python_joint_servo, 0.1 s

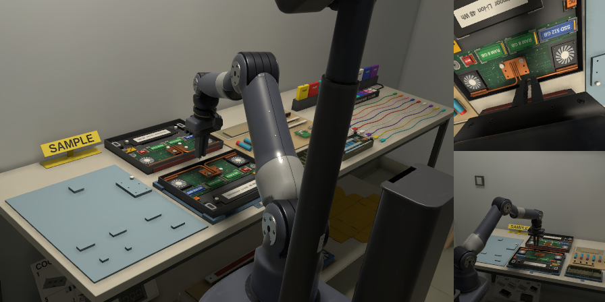R joints 25 56 52 1 71 -26, 599 -255 92, 1 1 -100, -1 100 1, 10. Torso joints 492. Base. Camera -409 768 809, 59 -67 -44, -71 -69 10
arm.servo_j([0.445, 0.985, 0.916, 0.009, 1.237, -0.457])
arm.gripper.move(0.010)
torso.move(0.492)
base.move(0.000, 0.000, 0.000)

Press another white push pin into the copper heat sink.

arm.servo_j([0.459, 1.005, 0.926, 0.005, 1.207, -0.470])
arm.gripper.move(0.006)
